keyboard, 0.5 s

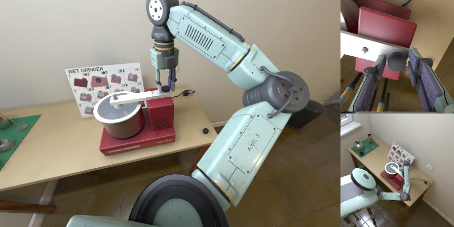R -20 277 414, 0 100 0, 88 0 47, 41. Base. Head 8 47. Camera 1347, 0 73 68, 100 0 0

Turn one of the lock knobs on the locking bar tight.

> q1 x23
